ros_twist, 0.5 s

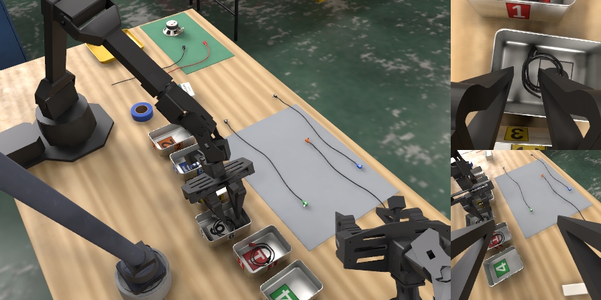R 281 -219 1069, 36 73 -59, 87 -48 -7, 66. L 211 5 868, -5 -46 -89, -99 10 1, 26. Camera -91 -359 1594, 42 53 -74, 78 -62 0

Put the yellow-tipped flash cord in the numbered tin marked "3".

right_twist: {linear: {x: 0.000, y: 0.000, z: -0.001}, angular: {x: 0.00, y: 0.00, z: 0.00}}
right_gripper: {position: 0.066}
left_twist: {linear: {x: 0.001, y: 0.011, z: 0.043}, angular: {x: -0.11, y: 0.02, z: -0.03}}
left_gripper: {position: 0.026}
